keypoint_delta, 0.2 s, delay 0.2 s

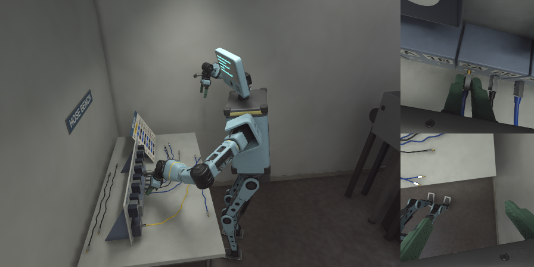R 29 657 1831, -15 99 -4, -24 0 97, 110. L -306 1016 1095, -51 86 -9, -14 2 99, 14. Base. Camera 1085, 0 49 87, 100 -1 0

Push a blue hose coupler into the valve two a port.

R499500500 L487498496496496485492497512
